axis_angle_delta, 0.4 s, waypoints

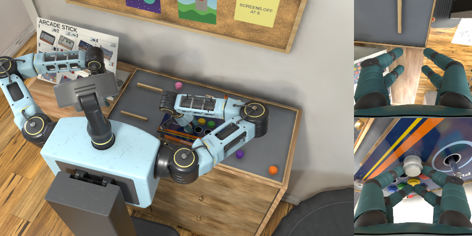R 393 -183 99, 31 -31 -90, 70 71 0, 28, tips 18 -22 131, 19 22 131, -19 8 126, -19 -7 126. L 384 178 161, 0 0 -100, -100 0 0, 34, tips 18 25 131, 19 -25 131, -19 -25 131, -19 25 131. Base. Camera -392 -354 1227, 57 17 -81, 26 -96 -1

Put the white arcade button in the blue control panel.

right position: 0.0 0.1 -0.4; rotation: 0.48 -0.65 0.59 0.2; gripper: 1.3; thumb: 0.0 1.0 -0.3; index: 0.0 -1.5 -0.5; middle: 0.0 -0.1 0.0; ring: 0.0 0.1 -0.1
left position: 0.0 0.0 0.0; rotation: -0.29 -0.55 -0.79 0.5; index: 0.0 0.1 0.0; middle: 0.0 0.0 0.0; ring: 0.0 0.0 0.0
base: 0.0 0.0 0.0
